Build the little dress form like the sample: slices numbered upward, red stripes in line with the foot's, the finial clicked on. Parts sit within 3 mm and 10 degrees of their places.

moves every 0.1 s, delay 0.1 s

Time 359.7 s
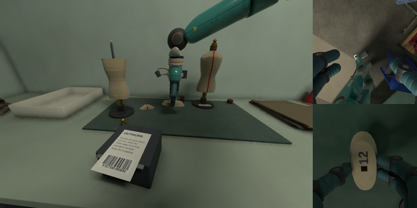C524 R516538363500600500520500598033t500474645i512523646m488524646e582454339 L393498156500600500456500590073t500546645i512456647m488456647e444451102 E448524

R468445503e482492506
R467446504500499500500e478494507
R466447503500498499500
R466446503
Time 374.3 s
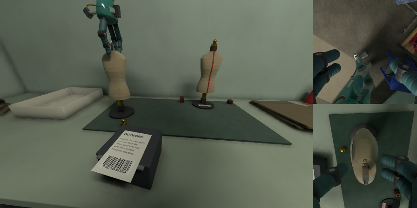C524 R458493369499600501510499599049t500466645i512532646m488533646e526452343 L393499156500600500456500590073t500546645i512456647m488456647e444451102 E448524

hold
R490486501
R483473501500502500500t500504500i500496500m500496500
R494474498500509500500
R515484496500518500500t500505500i500496500m500496500
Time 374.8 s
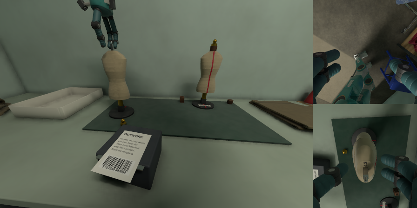C524 R454485369499600501516499599044t500469645i512530646m488530646e520448340 L393499156500600500456500590073t500546645i512456647m488456647e444451102 E448524

R538494495500524500500t500502500m500499500e543494512
R555500493500526500500t500507499i500495499m500495499
R562503491500527500500t500502500i500498500m500498500
R562503490499527500500t500508498i500494499m500494499
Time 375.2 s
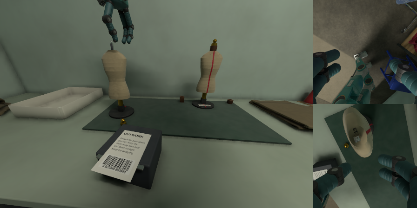C524 R474484366499600502551498586035t500474645i512526646m488527646e543446345 L393498156500600500456500590073t500546645i512456647m488456647e444451102 E448524

R562504490499528500500t500498501i500502501m500501501
R562503491499528500500
R563503491499527500500m500502501
R562503491499527500500
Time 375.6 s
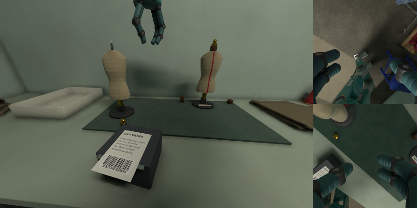C524 R501485361500600502581499559037t500473646i512527647m488527647e570445341 L393498156500600500456500590073t500546645i512456647m488456647e444451102 E448524

R562503491499527500500t500499500
R561503491499527500500
R561503491499527500500
R561503492499527500500e548495462
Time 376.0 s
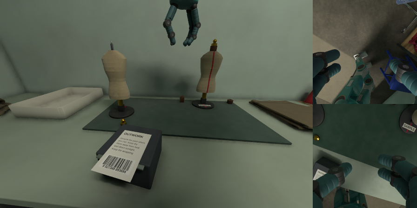C524 R527486357500600501598500522038t500472646i512527647m488527647e595442328 L393498156500600500456500590073t500546645i512456647m488456647e444451102 E448524

R561506494499527500500
R561509497499527500500
R561514501499528499500
R559517505500527499500
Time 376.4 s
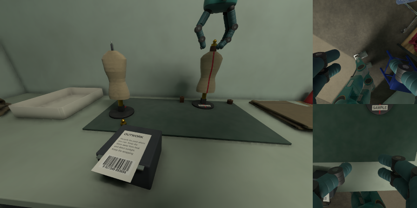C524 R554490355500600500598500481038t500472646i512527647m488527647e611441310 L393499156500600500456500590073t500546645i512456647m488456647e444451102 E448524

R557522510500526500500e519500468
R555525514500526500500e513502475
R550529518500524500500e507501485
R547533522500523499500e502500495
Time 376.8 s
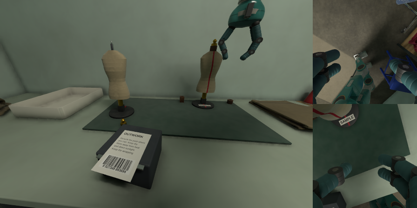C524 R577501361500600500584500446038t500472646i512527647m488527647e617440299 L393498156500600500456500590073t500546645i512456647m488456647e444451102 E448524

R543536526500522499500e499502505
R539539529500520499500e495504513
R535540532501518500500e492505520
R532541533501517500500e488507526
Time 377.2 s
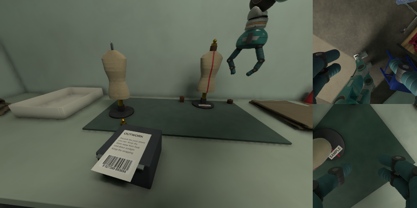C524 R595517372500600499563500423038t500472646i512527647m488527647e616442304 L393498156500600500456500590073t500546645i512456647m488456647e444451102 E448524

R528542535501515499500e483510533
R523543536500514499500e477513539
R520542536500513500500e469512543
R518540535501511500500e459511546
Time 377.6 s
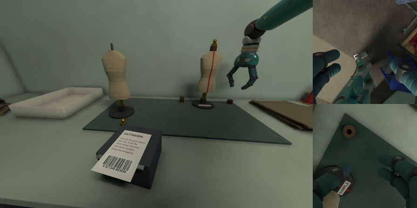C524 R606536387499600499545499411038t500472646i512527647m488527647e606447320 L393499156500600500456500590073t500546645i512456647m488456647e444451102 E448524

R514534530501509499500
R510526524501506499500
R505515515501503500500
hold
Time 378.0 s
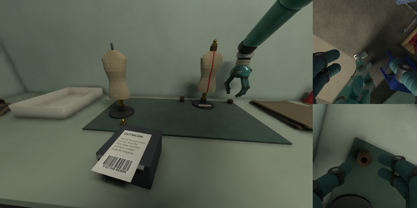C524 R611547397500600499536499407038t500472646i512527647m488527647e591454334 L393498156500600500456500590073t500546645i512456647m488456647e444451102 E448524

R500501500
hold
hold
R497506499
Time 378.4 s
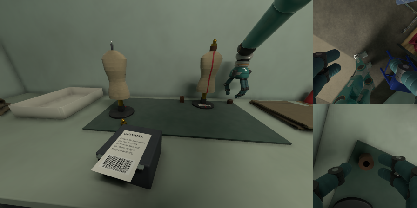C524 R611547397500600500536500407038t500472646i512527647m488527647e591454335 L393498156500600500456500590073t500546645i512456647m488456647e444451102 E448524

R495513498
R495517497e501507501
R496517498
R499515498501501499500
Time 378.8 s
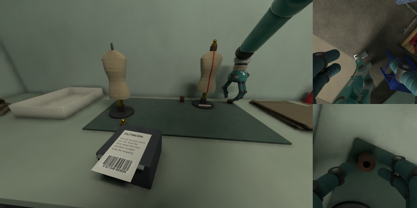C524 R610553397500600500536499407038t500472646i512527647m488527647e591457335 L393498156500600500456500590073t500546645i512456647m488456647e444451102 E448524

R498512500t500503500i500497500m500497500
R500507499500500500500t500505500i500494500m500495500
Rt500505500m500495500
Rt500505500i500494500m500495500
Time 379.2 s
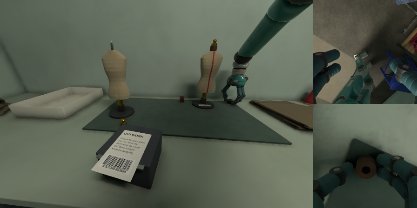C524 R609556396500600500535500406031t500476646i512523647m488523647e590458336 L393498156500600500456500590073t500546645i512456647m488456647e444451102 E448524

Rt500505500i500494500m500495500
Rt500505500i500494500m500495500
Rt500505500i500494500m500495500
Rt500501500i500497500m500495500
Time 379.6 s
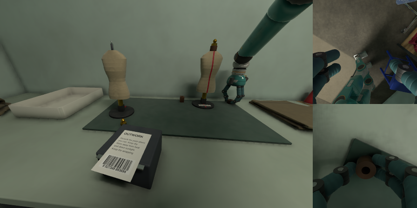C524 R609556396500600500535500406021t500480646i512518647m488519647e590458336 L393498156500600500456500590073t500546645i512456647m488456647e444451102 E448524

Rt500507497i500495498m500495498
Rt500515494i500489496m500490496
R500499500t500523490i500484493m500485494
R498486497i500484493m500485494
R496470493i500483493m500484494
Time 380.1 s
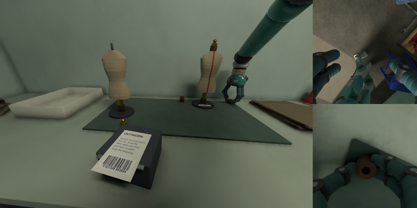C524 R609556396500600500536500407017t500483645i512516647m488517646e591456335 L393498156500600500456500590073t500546645i512456647m488456647e444451102 E448524

R491464479
R483468464
R475470456
R469471455
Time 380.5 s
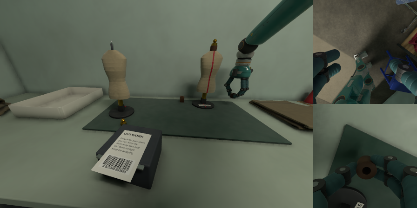C524 R603542385500600501535500406017t500483645i512516646m488517646e605443319 L393498156500600500456500590073t500546645i512456647m488456647e444451102 E448524

R464470457
R460470461499500501500
R456469466
R453469470
